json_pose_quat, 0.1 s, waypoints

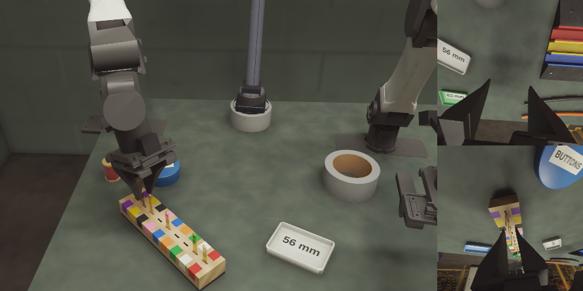R 356 -165 69, 24 28 -93, -76 65 0, 20. L 399 294 116, -1 -3 -100, 5 100 -3, 75. Camera 906 45 583, -80 -11 -59, -14 99 0
{"right": {"position": [0.356, -0.165, 0.069], "rotation": [0.172, -0.412, 0.891, 0.080], "gripper": 0.020}, "left": {"position": [0.399, 0.294, 0.116], "rotation": [0.007, -0.026, -1.000, 0.014], "gripper": 0.075}}

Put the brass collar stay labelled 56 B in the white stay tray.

{"right": {"position": [0.358, -0.166, 0.068], "gripper": 0.000}}
